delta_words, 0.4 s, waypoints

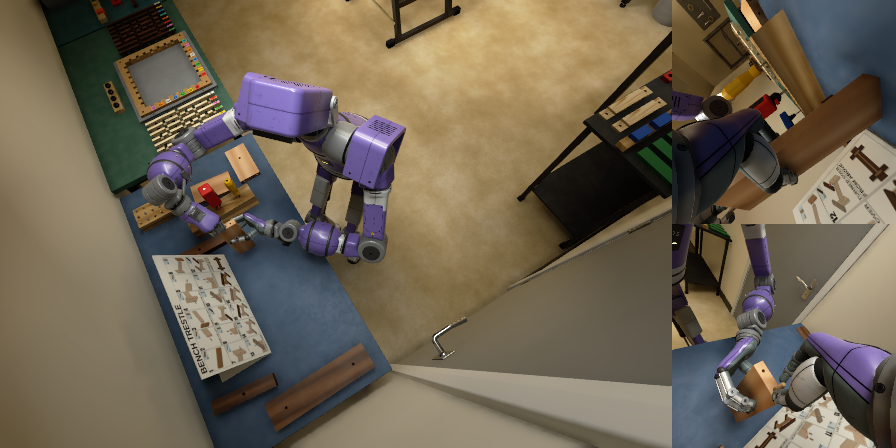R -449 1051 408, 0 100 0, 87 0 -50, 4, tips 16 32 124, 16 60 125, 7 44 67, -10 41 60. L -448 1164 419, -87 0 -49, 49 -7 -87, 13, tips 16 -24 124, 21 -52 126, 5 -52 125, -12 -52 122. Base. Camera 2111, -6 93 36, 100 6 0

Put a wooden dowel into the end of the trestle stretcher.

R right 5 up 16 near 2 tipaway 0 open 2t500500500i499501501m500501505r500499505 L down 2 tipaway 0 close 13t507450473i496533481m500510495r501505498 B500500500
